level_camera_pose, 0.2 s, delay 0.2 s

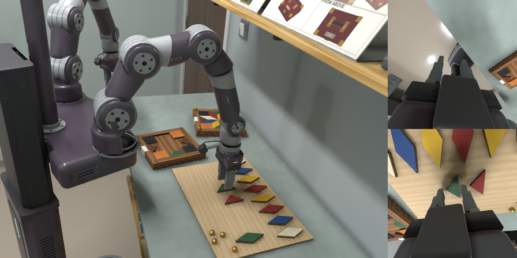R 150 717 960, 0 100 0, 34 0 -94, 43. L -318 597 1452, 1 100 1, 82 0 -57, 42. Base. Camera 756, 3 48 88, 100 -6 0
R538679490500600500534500406043 L421649613501600501582500443042 B500500500

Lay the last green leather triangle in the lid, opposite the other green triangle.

R538680490500600500534500406043
